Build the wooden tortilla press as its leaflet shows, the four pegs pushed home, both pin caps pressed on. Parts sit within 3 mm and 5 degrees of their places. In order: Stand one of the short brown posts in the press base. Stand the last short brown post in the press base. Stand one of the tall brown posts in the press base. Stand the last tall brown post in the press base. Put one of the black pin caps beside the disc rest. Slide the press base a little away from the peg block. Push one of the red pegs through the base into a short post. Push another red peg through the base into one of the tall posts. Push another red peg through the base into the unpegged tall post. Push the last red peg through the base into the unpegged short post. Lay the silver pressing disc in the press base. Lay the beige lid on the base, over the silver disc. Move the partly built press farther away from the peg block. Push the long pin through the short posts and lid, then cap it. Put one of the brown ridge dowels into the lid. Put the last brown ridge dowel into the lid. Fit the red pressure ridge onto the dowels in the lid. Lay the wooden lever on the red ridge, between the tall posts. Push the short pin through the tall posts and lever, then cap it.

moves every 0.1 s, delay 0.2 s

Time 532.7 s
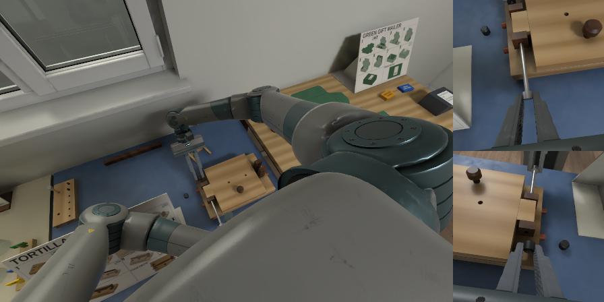C557 R473694338526577442409500459019e532609361 L498695288480588543591500541016e429624271 E461557

L497499505
L497499505
L497500505
L497499505
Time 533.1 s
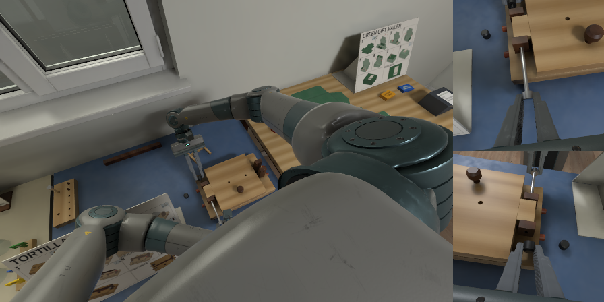C557 R473694338526577442409500459019e532609361 L497695291480588543591500541016e428624271 E461557

L497499505
L497499505
L497499505
L498499505
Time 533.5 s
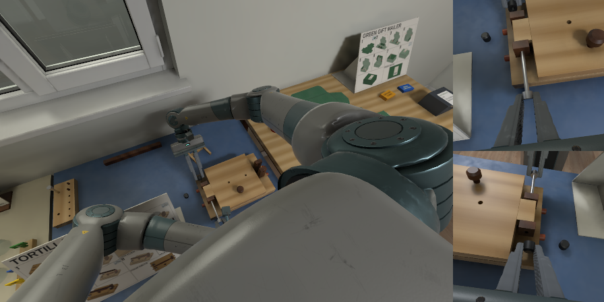C557 R473694338526577442409500459019e532609361 L496695293480588543591500541016e427623272 E461557

L498499505
L498499505
L497499505
L497499505
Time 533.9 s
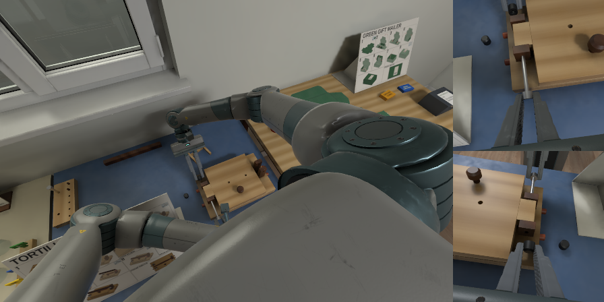C557 R473694338526577442409500459019e532609361 L495695295480588543591500541016e426622272 E461557

L497499505
L497499505e497494504
L497499505
L498499505
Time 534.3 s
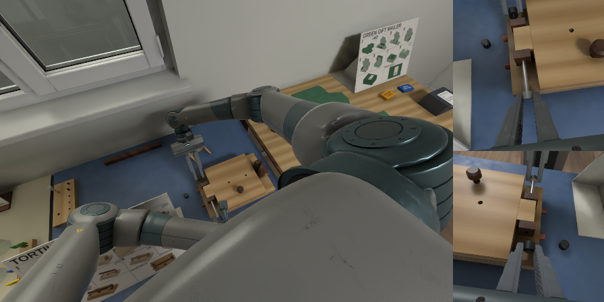C557 R473694338526577442409500459019e532609361 L494695297480588543591500541016e425621272 E461557

L498499504
L498499505
L497499505
L497499505
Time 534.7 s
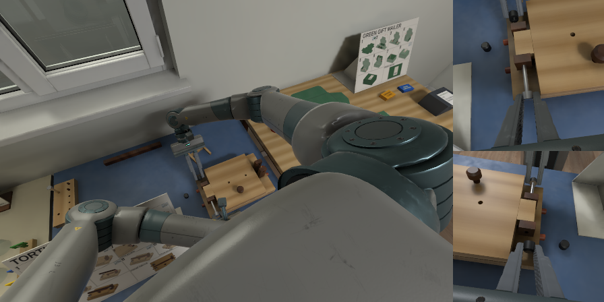C557 R473694338526577442409500459019e532609361 L493696299480588543591500541016e424620273 E461557

L497499505
L497499505
L497499505
L498499505
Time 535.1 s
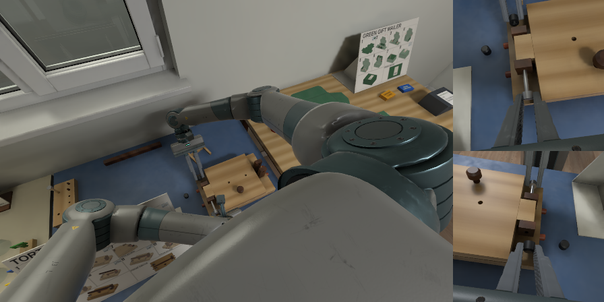C557 R473694338526577442409500459019e532609361 L492696301480588543591500541016e423619274 E461557

L498499505
L497499505
L497499505
L497499505
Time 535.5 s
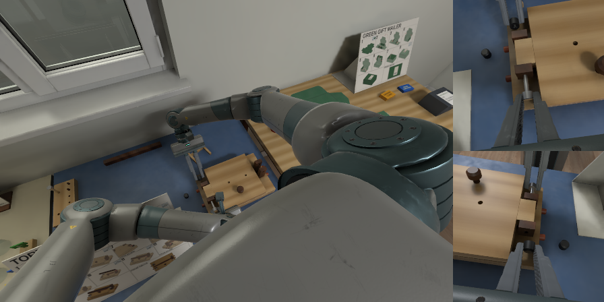C557 R473694338526577442409500459019e532609361 L491696303480588543591500541016e422619274 E461557

L497499505e497495504
L498499505e497494504
L498499505
L498499505
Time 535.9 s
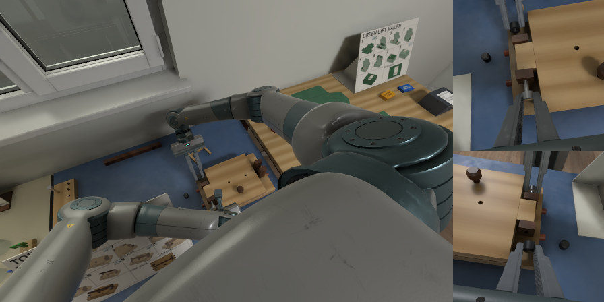C557 R473694338526577442409500459019e532609361 L490695306480588543591500541016e421617275 E461557

L497499505
L497499505
L497499505
L498499504
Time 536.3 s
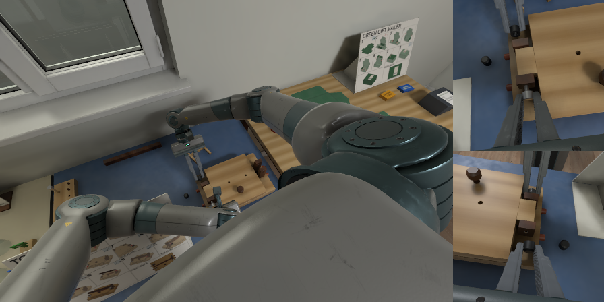C557 R473694338526577442409500459019e532609361 L489696308480588543591500541016e421617275 E461557

L498499503
L499499502
hold
hold
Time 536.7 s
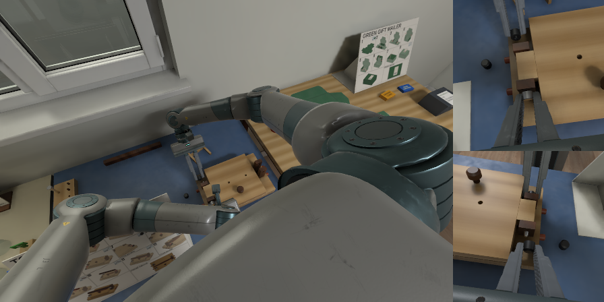C557 R473694338526577442409500459019e532609361 L489696309480588543591500541016e420616275 E461557

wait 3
R502500498
R503500498
R505501497
R505501497
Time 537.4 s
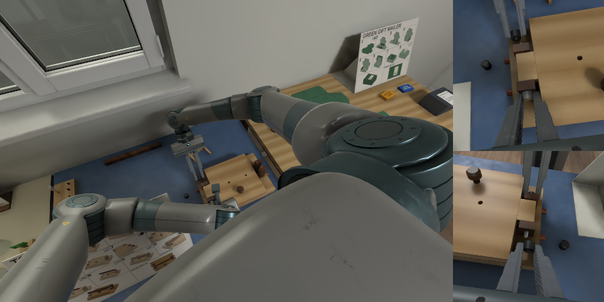C557 R474694338526577442409500459019e533609361 L489696310480588543591500541016e420616275 E461557

R505501497
R504500498
R503500498
R502499497
